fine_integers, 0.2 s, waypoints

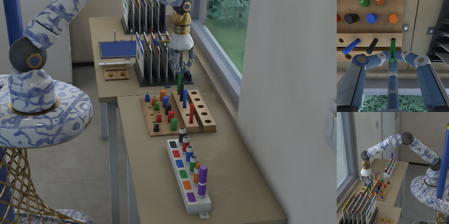R 466 363 122, 0 -1 -100, 13 99 -1, 7, tips 0 -12 146, 10 5 146, -10 6 146. Base. Camera 758 -1243 867, -18 85 -49, 98 22 3
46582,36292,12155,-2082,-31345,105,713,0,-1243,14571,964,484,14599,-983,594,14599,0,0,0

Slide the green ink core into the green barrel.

46844,35410,16525,-2076,-31259,81,0,0,-122,13952,-571,-348,13576,515,-296,13589,-14,-12,0
